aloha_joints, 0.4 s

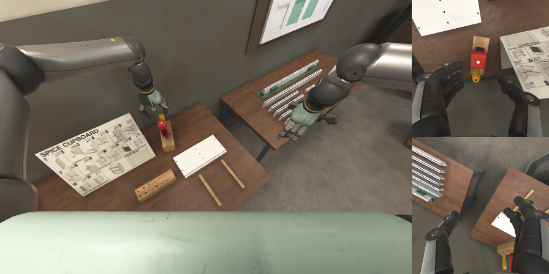R joints 122 61 -129 121 -70 -7 -8, 502 -350 363, 24 -8 -97, -86 43 -26, 89, tips 0 -53 150, 23 69 147, 0 54 151, -23 70 147. L joints 97 31 -113 76 -72 9 65, 621 242 290, 2 1 -100, -33 95 1, 64, tips 0 41 145, 23 -40 147, 0 -40 147, -23 -39 147. Torso joints 921. Base. Head 0 57. Camera 126 -1 854, 54 0 -84, 0 -100 0
[1.685, 0.541, -1.970, 1.328, -1.257, 0.153, 1.127, 0.51, 0.000, 0.041, 0.145, 0.023, -0.040, 0.147, 0.000, -0.040, 0.147, -0.023, -0.039, 0.147, 2.129, 1.067, -2.245, 2.105, -1.216, -0.119, -0.143, 0.70, 0.000, -0.053, 0.150, 0.023, 0.069, 0.147, 0.000, 0.054, 0.151, -0.023, 0.070, 0.147, 0.921, 0.000, 0.000, 0.000, 0.001, 1.000]

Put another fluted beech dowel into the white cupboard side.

[1.685, 0.540, -1.970, 1.327, -1.257, 0.153, 1.127, 0.50, 0.000, 0.041, 0.145, 0.023, -0.040, 0.146, 0.000, -0.040, 0.147, -0.023, -0.039, 0.147, 2.129, 1.067, -2.245, 2.105, -1.216, -0.119, -0.143, 1.00, 0.000, -0.075, 0.145, 0.023, 0.101, 0.131, 0.000, 0.073, 0.147, -0.023, 0.103, 0.129, 0.921, 0.000, 0.000, 0.000, 0.001, 1.001]
